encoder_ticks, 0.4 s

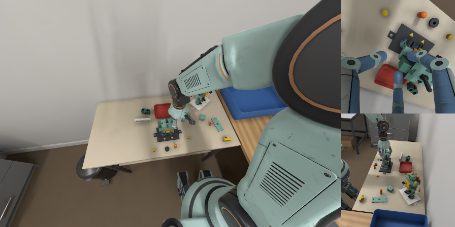R joints -23 10 124 -5 38 -68, 333 152 158, -1 1 -100, -8 100 1, 41, tips 0 -31 147, 24 13 148, -24 14 148. Torso joints 251. Base. Camera 43 206 705, 53 -3 -85, -6 -100 0
1784,2159,3459,1996,2481,1272,41,0,-31,147,24,13,148,-24,14,148,251,0,0,2048

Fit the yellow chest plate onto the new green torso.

1782,2146,3455,1997,2498,1271,61,0,-40,147,34,19,146,-34,20,146,251,0,0,2048
